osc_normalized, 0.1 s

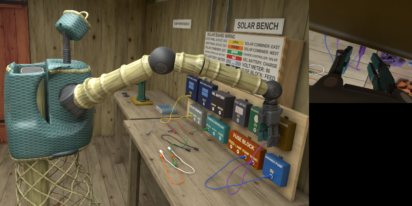R 850 -728 259, 11 0 -99, -8 -100 0, 54. Base. Camera -94 -1675 726, 36 90 -26, 93 -36 5

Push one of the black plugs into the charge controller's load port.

[0.000, 0.000, 0.000, 0.000, 0.000, 0.000, 0.04, 0.000, 0.000, 0.000]
